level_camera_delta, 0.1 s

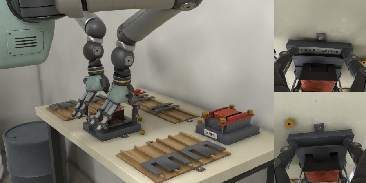R -71 426 1151, -8 99 12, -83 1 -56, 98, tips 0 -59 145, 23 101 131, 0 57 146, -23 101 131. L -149 428 1266, 8 99 -11, 83 -1 56, 97, tips 0 58 145, 23 -103 129, 0 -57 147, -23 -102 130. Base. Camera 470, -1 27 96, 100 3 0

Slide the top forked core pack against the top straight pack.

R496500506500500500501t500499500i500502498m500500500r500502498 L503500496500500500501t500501500i500500500m500500500r500499499
